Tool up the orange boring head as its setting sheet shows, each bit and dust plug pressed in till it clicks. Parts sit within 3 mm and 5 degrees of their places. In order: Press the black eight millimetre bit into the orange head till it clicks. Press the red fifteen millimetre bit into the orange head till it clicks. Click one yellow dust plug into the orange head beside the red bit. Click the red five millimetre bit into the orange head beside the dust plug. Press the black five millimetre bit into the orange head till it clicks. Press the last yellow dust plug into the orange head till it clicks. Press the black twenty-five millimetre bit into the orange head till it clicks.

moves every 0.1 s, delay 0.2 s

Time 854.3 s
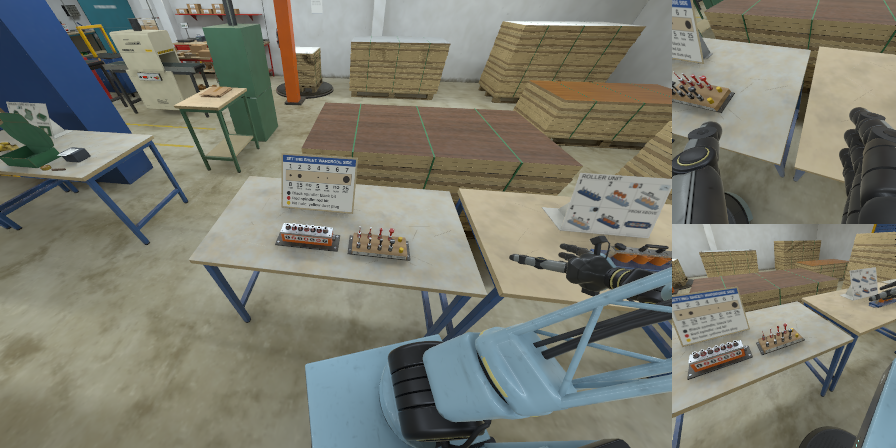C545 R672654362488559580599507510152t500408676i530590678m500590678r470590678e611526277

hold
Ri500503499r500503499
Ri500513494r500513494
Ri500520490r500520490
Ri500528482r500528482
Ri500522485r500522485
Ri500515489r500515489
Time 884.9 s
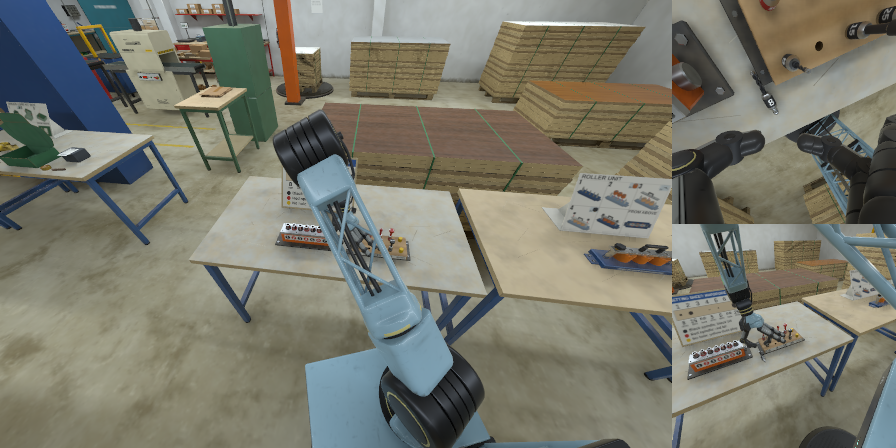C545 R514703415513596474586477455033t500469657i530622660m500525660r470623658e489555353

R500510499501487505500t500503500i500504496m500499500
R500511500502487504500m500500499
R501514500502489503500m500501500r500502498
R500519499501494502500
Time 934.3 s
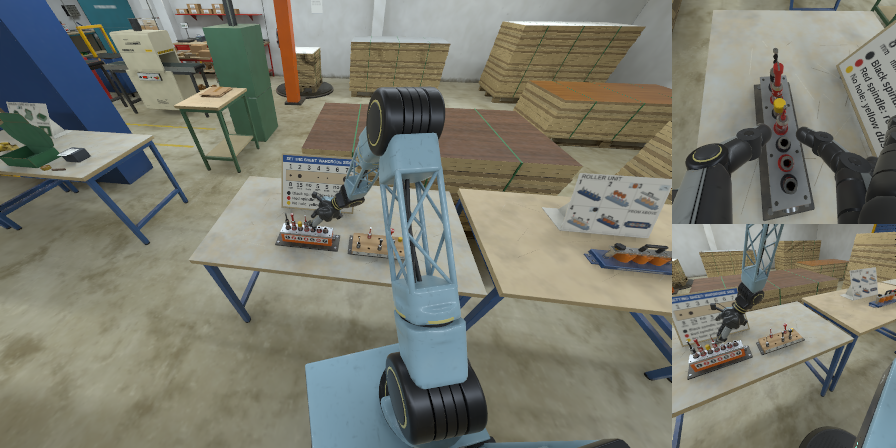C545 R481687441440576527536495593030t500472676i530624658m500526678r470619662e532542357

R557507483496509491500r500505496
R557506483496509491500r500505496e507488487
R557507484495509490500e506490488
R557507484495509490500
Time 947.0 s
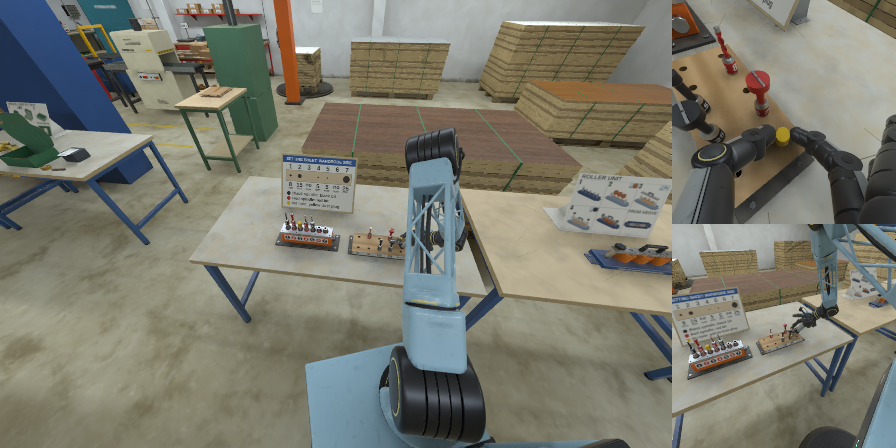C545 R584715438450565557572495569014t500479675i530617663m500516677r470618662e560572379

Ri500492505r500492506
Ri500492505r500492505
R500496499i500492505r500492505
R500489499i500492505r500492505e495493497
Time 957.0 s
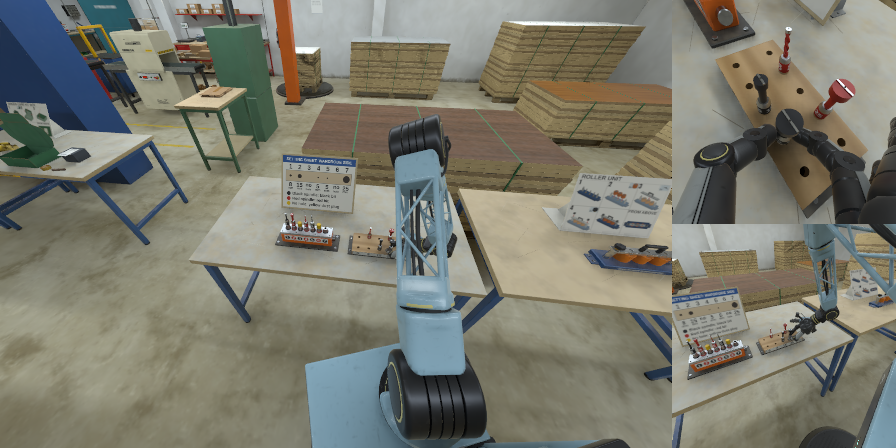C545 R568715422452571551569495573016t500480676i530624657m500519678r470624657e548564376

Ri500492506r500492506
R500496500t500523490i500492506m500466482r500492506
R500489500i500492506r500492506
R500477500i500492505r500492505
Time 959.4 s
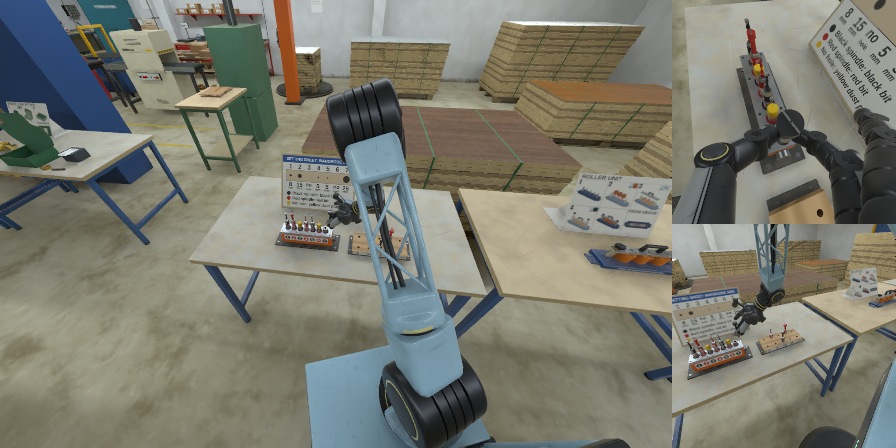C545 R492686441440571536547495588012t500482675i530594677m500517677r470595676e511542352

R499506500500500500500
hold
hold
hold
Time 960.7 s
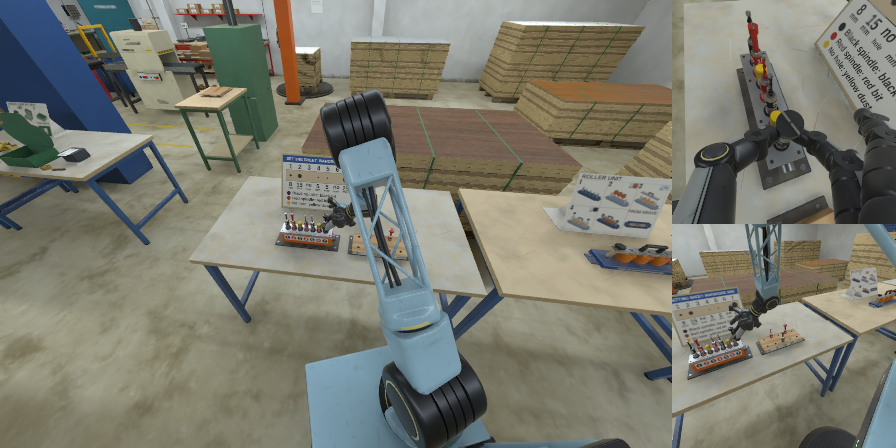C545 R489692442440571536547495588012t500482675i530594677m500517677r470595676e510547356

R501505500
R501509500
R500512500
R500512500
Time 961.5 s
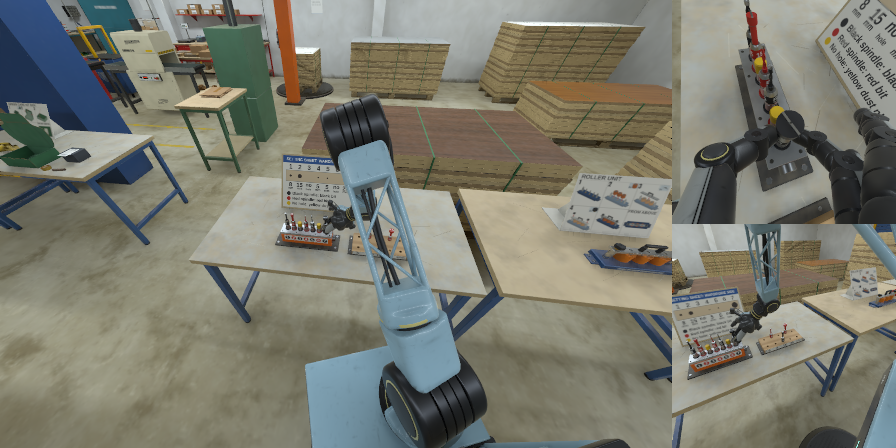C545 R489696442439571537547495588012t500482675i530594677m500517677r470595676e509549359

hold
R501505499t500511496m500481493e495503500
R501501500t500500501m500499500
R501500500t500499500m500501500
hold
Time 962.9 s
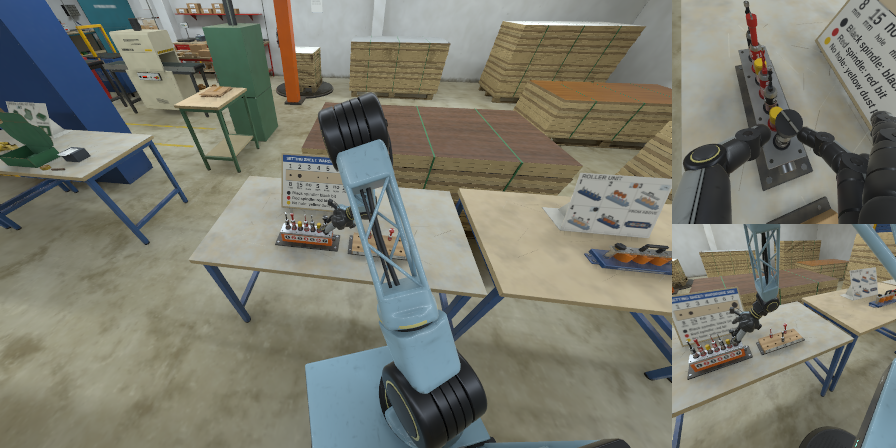C545 R489692442440571537547495588035t500470675i530616664m500528678r470615665e509546355

R514447491501500502500t500493500m500508500
R525454485502500504500t500489500i500501499m500511500r500502498
R532462481502500505500t500488500m500512500e523476478
R532473481502499505500t500488500m500511500e520483484
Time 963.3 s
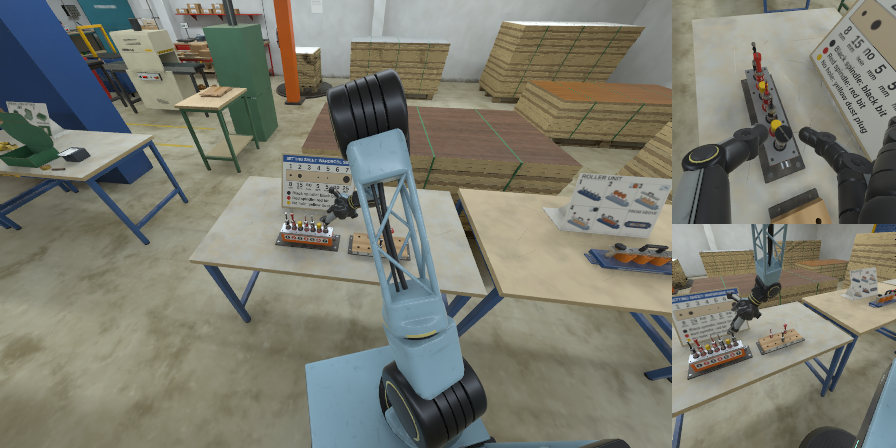C545 R493673440439570538548494588044t500466676i530624657m500533678r470624658e517533343

R523481486502499504500i500502498
R513490492501499503500
hold
Ri500503497
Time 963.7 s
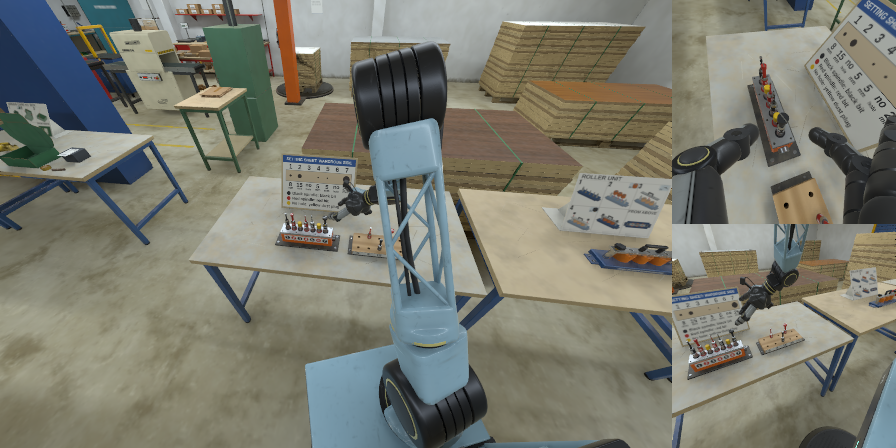C545 R503662433435565540548494588067t500454676i530622659m500544678r470624657e523528337

hold
hold
R501500500
hold
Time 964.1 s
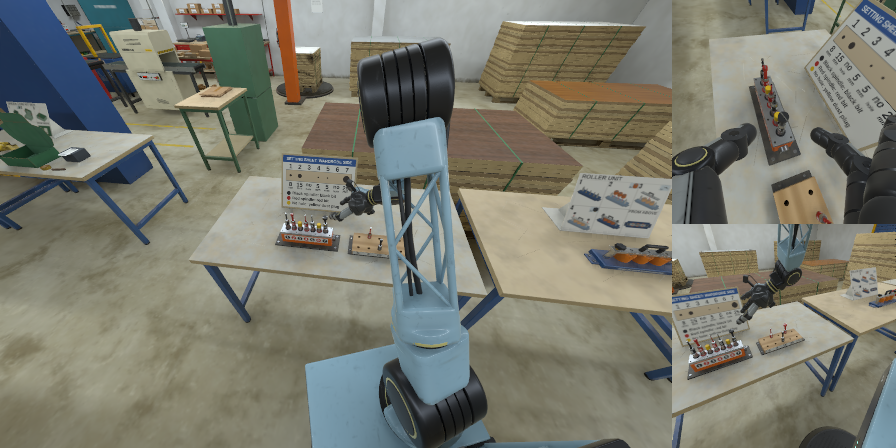C545 R504662433434564539548495588069t500453676i530622659m500545678r470624657e523528337

hold
hold
hold
hold
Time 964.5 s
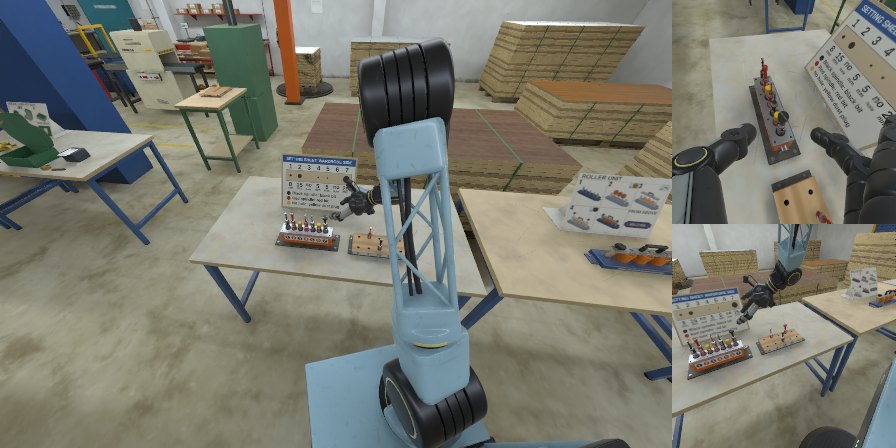C545 R504662433434564539547495588069t500453676i530622659m500545678r470624657e523528338

hold
hold
hold
hold
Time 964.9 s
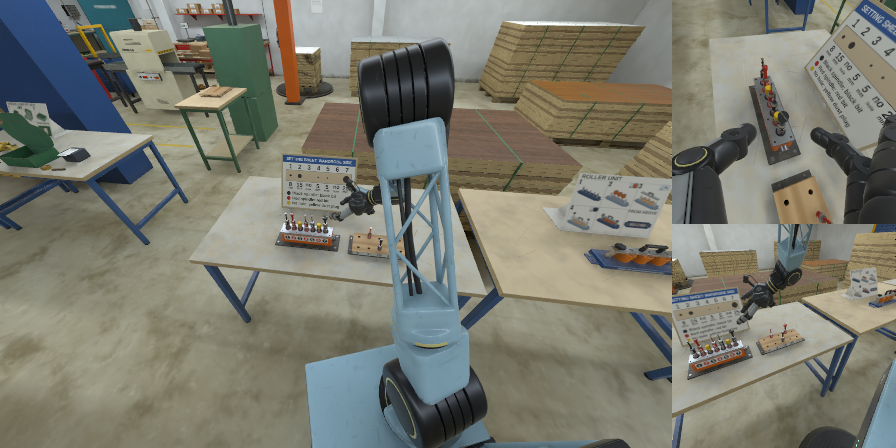C545 R504662433434564539547495588069t500453676i530622659m500545678r470624657e523528338

done
